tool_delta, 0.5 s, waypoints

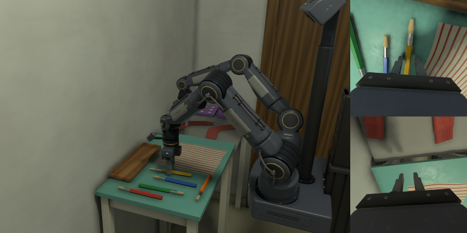R 55 668 1646, 0 100 0, 93 0 -38, 26. L -10 724 1248, 1 100 0, 27 0 96, 32. Base. Camera 744, 1 36 93, 100 -1 0

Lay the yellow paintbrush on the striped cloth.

R500500500 L500500513 B500500500
